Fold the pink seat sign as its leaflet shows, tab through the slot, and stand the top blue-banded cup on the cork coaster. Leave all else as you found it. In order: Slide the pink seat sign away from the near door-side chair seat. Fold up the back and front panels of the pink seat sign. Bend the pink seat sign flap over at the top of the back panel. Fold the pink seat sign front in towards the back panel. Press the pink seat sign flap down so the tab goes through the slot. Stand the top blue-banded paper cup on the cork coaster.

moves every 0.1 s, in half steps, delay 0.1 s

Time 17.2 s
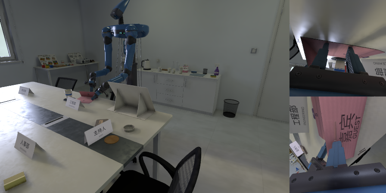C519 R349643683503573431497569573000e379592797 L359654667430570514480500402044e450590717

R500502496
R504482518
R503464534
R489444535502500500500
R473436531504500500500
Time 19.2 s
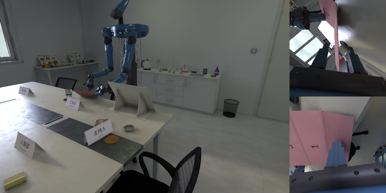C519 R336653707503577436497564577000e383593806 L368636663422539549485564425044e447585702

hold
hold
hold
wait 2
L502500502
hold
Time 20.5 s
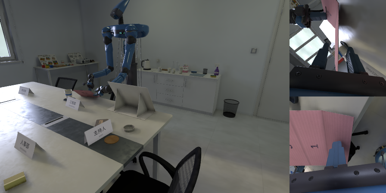C519 R337654707503577436497564577000e383593806 L367636663422537550485567427044e446584699

L468502505
L486500503
hold
hold
hold
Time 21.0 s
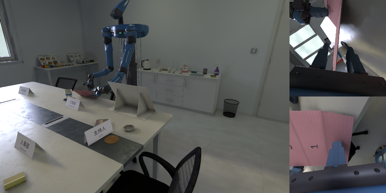C519 R336654707503577436497564577000e383593806 L360637664422535552487572432044e442581696

L500500500
L500500500500500500460
L500500500500500500460
L500500500500500500460
hold
L500498500500500500471
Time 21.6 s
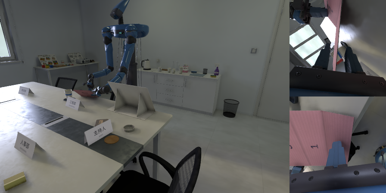C519 R336654707503577436497564577000e383593806 L360637664422535552487572432030e442581696

hold
hold
hold
hold
hold
R500478504500500500513
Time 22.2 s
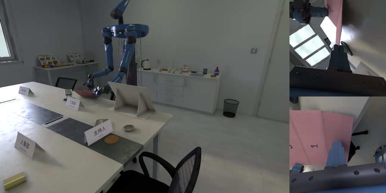C519 R337654707503577436497564577000e383593806 L360637664422535552487572432001e442581696

R501454508500502500500 L500502500496500500500
R503438506502508500500 L498504498480504504500
R506432497504516500500 L497506494465506509500
R509430485506520499500 L497506490457508512500
R512432473506520497500 L499510490455508512500
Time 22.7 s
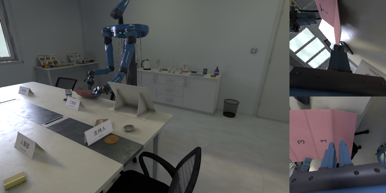C519 R337641708499578437502563578013e385593809 L360638664422539549483562423001e442583698

R513434465506518497500 L499512490453508512500
R517438460506518497500 L499514494455508512500
R516446454506520499500 L499516494455508512500
R515456446508522499500 L500518496455508514500
R512468437508522497500 L502518498455508516500
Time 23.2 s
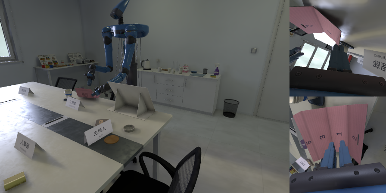C519 R341624698489581443517558580013e381593803 L359641661421549536471522407001e446586704

R510480429506520497500 L504520500457508516500
R508488427506520497500 L504520500457508516500
R506492433506520499500 L504514500457508518500
R504496459504512500500 L504510502457508518500
R503498488 L504506502459508518500
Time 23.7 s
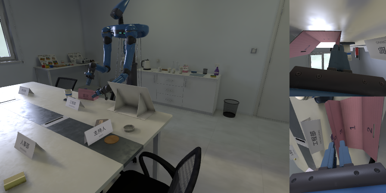C519 R343619680479585452534553578013e376590783 L360646661416549522463478410001e449589711

L504506502475506510500
hold
hold
hold
R500500498
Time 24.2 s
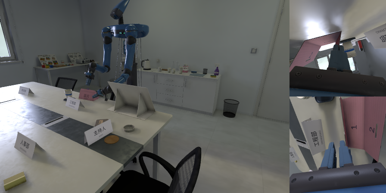C519 R344619679479585453535552578013e376590781 L361647661413546517462458418001e451590714

L500502500
R498508496498500500500
R493522493494502503500
R493528491494502503500
R495524494496500502500
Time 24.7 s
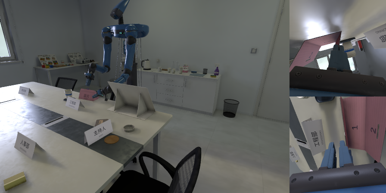C519 R343621677478584451535554576013e376590781 L361647661413546517462458417001e451590714

R498518498
R500518504
R502516504
R503518506
R503520506
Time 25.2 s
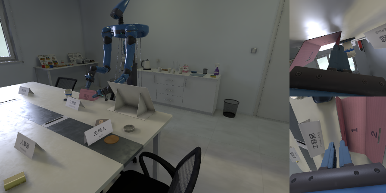C519 R343626677477583450535556575013e376590783 L361647661413546517462458417001e451590714

R502524502
R500520498
R500514496
R497510494
R497508494
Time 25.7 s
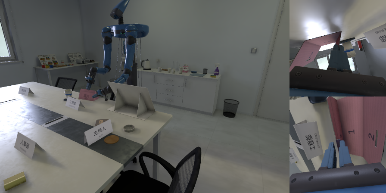C519 R343631678477583450535555576013e377591784 L361647661413546517462458417001e451590714

R497506494
R498504496
hold
hold
R500500502500500500487
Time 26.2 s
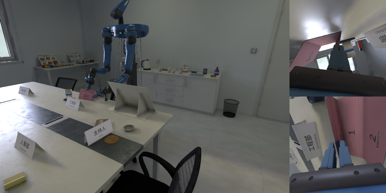C519 R343632677477583450535555576013e376590783 L361647661413546517462458417001e451590714

R502502504
hold
hold
hold
hold
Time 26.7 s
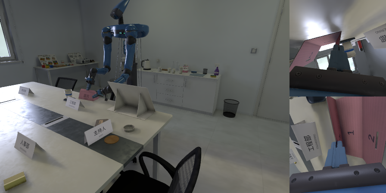C519 R343633678477583450535555576002e376590784 L361647661413546517462458417001e451590714

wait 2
R500498500498502500540
R500498500498502500540
R500498498500500500540
R500500500500500500540
R498502500500500500532
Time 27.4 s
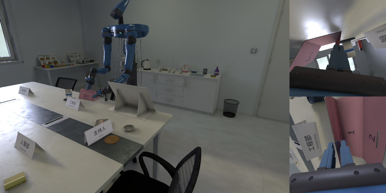C519 R343632677477583450535555576024e376590784 L361647661413546517462458417001e451590714

hold
R500500500
hold
hold
hold
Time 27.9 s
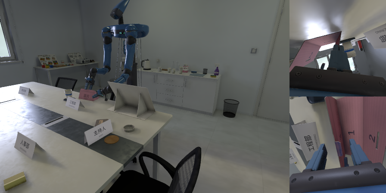C519 R343633677477583450535555576056e376590784 L361647661413546517462458417001e451590714

R519490506492500503500
R550474520481500508500
R567474536473500512500
R565492549471500513500 L500500500504500498500
R553514560473500512500 L498500498508500495500
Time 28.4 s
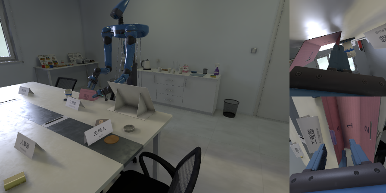C519 R352629682472575440531566568056e380592795 L361647661413546517462458417001e451590714

R540530567475500512500 L498500498510498495500
R527530554481500508500 L498500498508500497500
R514516527
hold
hold
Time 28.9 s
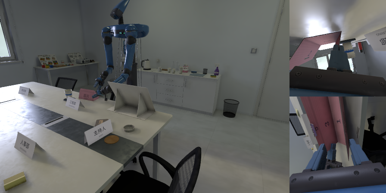C519 R361634696467560428526580554056e382592817 L361647661414547519461464415001e450589712

hold
hold
R483504465489500507500 L500502498502498498500
R468506431475500512500 L500502498504498498500
R465500421471500513500
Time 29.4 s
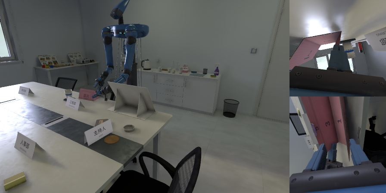C519 R361634695466559427525581554056e382592815 L361647661414547520461464415001e450589712

R465502423473500512500
R463516427477502512500
R473510444479500510500 L498502498502502500500
R490520473485500507500
R502528498492500505500
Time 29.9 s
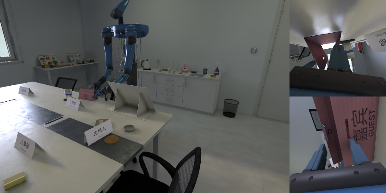C519 R352635674460534415514594531056e381593801 L361647660414547520462466414001e450589712

R507530511
R505532514
R503530510
R503524508504500498500
R503522512502500498500 L500502504494500503500
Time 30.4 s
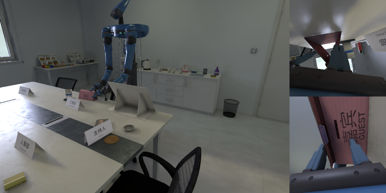C519 R353641675460529413512596527056e381593800 L361647661414547519462465415001e450589712

R505520516498500500500 L503504506487500507500
R503516514504502498500 L502504504488500505500
R501512508514502495500 L500502502
R498512502519500490500 L500502500500500500500
R498512500523500490500 L500502500500500500500
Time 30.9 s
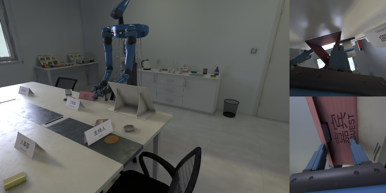C519 R354645678460533415514594530057e381593801 L361647661412545516463457418001e452590715

R498510498523500490500 L500502500498500502500
R500508496521500488500 L500502502
R500504496515500493500 L500502502498500500500
R500502498508500497500
R502496504
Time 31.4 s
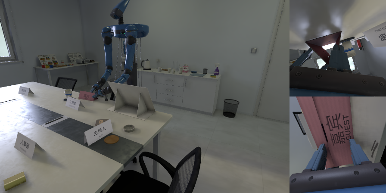C519 R353647678464551422522586547056e381593799 L361647662412545514464455418001e452590716

R507488511
R514468527
R520450542
R515460533
R505484512
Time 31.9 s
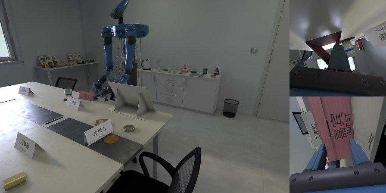C519 R356640684464553423522585548056e382593807 L361647662412545514464455419001e452590716

hold
hold
hold
R484476520514496519538 L500502498500500500525
R465454537527492536500
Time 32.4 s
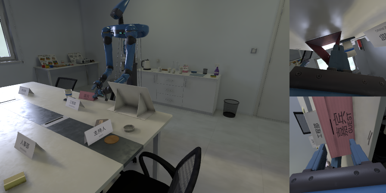C519 R357638685464553423522585548056e382593809 L361647662412545515463455419001e452590716

R453452536534488541500
R446458525536486541500
R439464513537486537500
R434468504539486535500 L502498498
R427472492541482535500 L513494493
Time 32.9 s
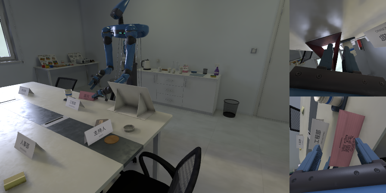C519 R346628692453558433490571569082e382593810 L361648662412545515463455419026e452590715

R420476483541480533500 L529490487
R417478471541480529500 L546484480
R414478461540480525500 L556476477498504498500
R414478455538478521500 L548462496479516494500
R416480453536478517500 L534454517461530487500
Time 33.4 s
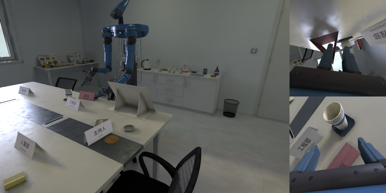C519 R322621686445567450457529585094e378592792 L371644658412545515462454419026e455591716

R417478449533480515500 L523452530452536482500
R425478450527482514500 L517452533450536482500
R455486470517488509500 L515458535450536484500
R487494491 L515462535451536486500
L511462535451536486500
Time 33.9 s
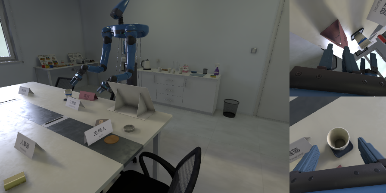C519 R302616674444572459441500581094e367585771 L377632664426565517435436460026e459592725

L507462536451534486500
R500500502 L505464536449532488500
L503466536449532488500
L501466536449532488500
L501466536447530491500
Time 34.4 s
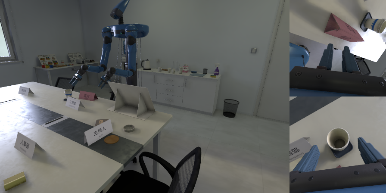C519 R302616674444572459441500580094e367585771 L380622674439579503422439515026e464593734

L501464536445528491500
L501460536445528491500
L503456536445526493500
L505456534447522493500
L502472522468514497500
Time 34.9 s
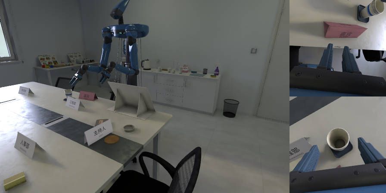C519 R302616674444572459441500580094e367585771 L380611684444579476428467561026e474592741

hold
L500500500500500500500
L500500498
hold
R498502496
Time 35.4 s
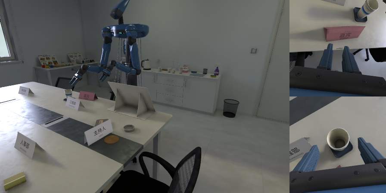C519 R302616674444572459441500580094e367585771 L380607687444576468431478569026e478591742

R476518482
R457534470
R457540468
R466540475
R477534484
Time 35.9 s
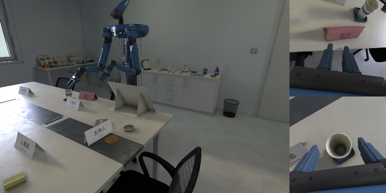C519 R296622669444572459441500581094e363582765 L380607687444576468431478569026e478591742

R485528491
R494514497
R500504500
hold
hold
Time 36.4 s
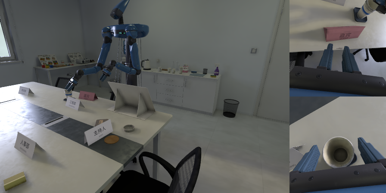C519 R292628666444572459441500581094e360580761 L380607687444576468431478569026e478591742

R500500500500500500497
hold
hold
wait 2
R500500500500500500497
hold
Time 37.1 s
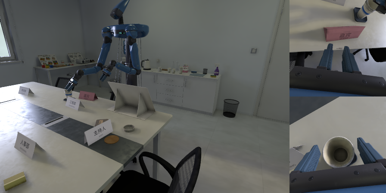C519 R292628666444572459441500581091e360580761 L380607687444576468431478569026e478591742

R500500500500500500497
hold
R500498500500500500497
hold
R500498500500500500497
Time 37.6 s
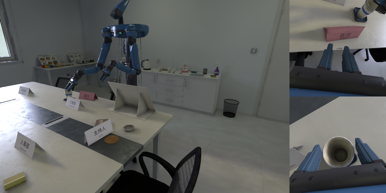C519 R292628666444572459441500581082e360580761 L380607687444576468431478569026e478591742

hold
R500500500500500500497
hold
hold
R500500500500500500497
hold
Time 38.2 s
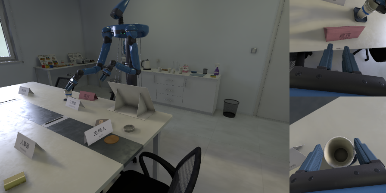C519 R292628666444572459441500581077e360579761 L380607687444576468431478569026e478591742

hold
R500500500500500500497
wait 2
R502492500500500500497
R500482500
R500468500
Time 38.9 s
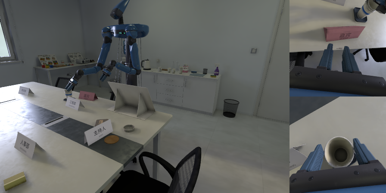C519 R292628666444572459441500581072e360580761 L380607687444576468431478569026e478591742

R500458502500500500497
R500446500
R500434500
R500420500500500500497
R496410504
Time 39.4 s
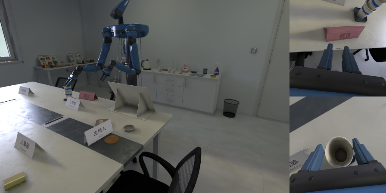C519 R292615666444572459441500580070e360580761 L380607687444576468431478569026e478591742

R478414522500504500500
R458424542500508498500
R443436557500510498497
R436446566500512500500
R432458570500512502500
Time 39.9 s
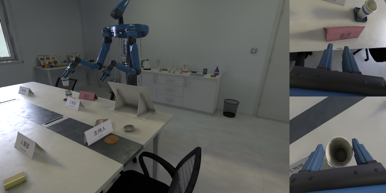C519 R284593674443572461444500583068e356578761 L380607687444576468431478569026e478591742

R432466570500514500500
R432468570502514500497
R438466566502512500500
R461478542500508500500
hold
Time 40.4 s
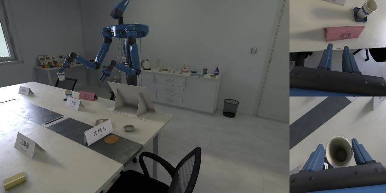C519 R266583693439572469455500589066e348577765 L380607687444576468431478569026e478591742

hold
R502500498500500502497
hold
hold
hold
